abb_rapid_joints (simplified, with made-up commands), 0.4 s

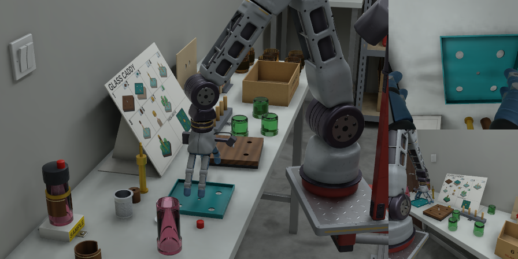R joints -10 11 132 0 37 -60, 688 68 850, 0 0 -100, 35 94 0, 126, tips 18 -96 131, 18 96 133, -18 96 133, -18 -96 133. Torso joints 291. Base. Camera 854 1592 1672, -9 -91 -40, -99 10 -2
MoveAbsJ [-10.2,11.4,132.0,0.3,36.7,-59.8], v10, fine, tool0;
g_MoveTo 126.1;
Set_thumb [18.4,-95.6,131.1];
Set_index [18.4,96.2,132.5];
Set_middle [-18.4,96.2,132.5];
Set_ring [-18.4,-96.2,132.5];
Set_torso [290.5];
Set_base [0.0,0.0,0.0];

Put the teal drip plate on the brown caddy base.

MoveAbsJ [-16.5,14.2,128.1,0.3,37.7,-53.5], v150, fine, tool0;
Set_thumb [18.4,-95.9,130.9];
Set_index [18.4,96.5,132.3];
Set_middle [-18.4,96.5,132.3];
Set_ring [-18.4,-96.5,132.3];
Set_base [0.0,-0.1,0.0];
